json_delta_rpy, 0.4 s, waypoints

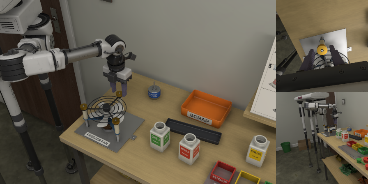R 601 -114 130, -1 0 -100, 91 -41 -1, 43. Base. Camera 883 -1124 998, -15 75 -64, 99 16 -5

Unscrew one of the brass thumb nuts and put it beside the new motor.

{"arm": {"position": {"x": -0.1, "y": 0.0, "z": -8.6}, "rotation": {"roll": 0.0, "pitch": -0.1, "yaw": 0.1}, "grip": 0.02}, "base": {"forward": -0.4, "left": 0.1, "turn_left": 0.0}}
